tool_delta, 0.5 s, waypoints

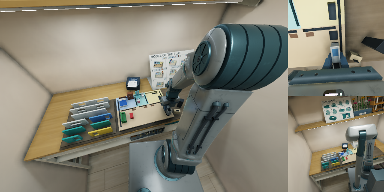R 166 576 380, 0 100 1, 97 0 26, 24. Base. Camera 645, 0 76 65, 100 0 0

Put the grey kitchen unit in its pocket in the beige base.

R500500508500500500492 B500500500
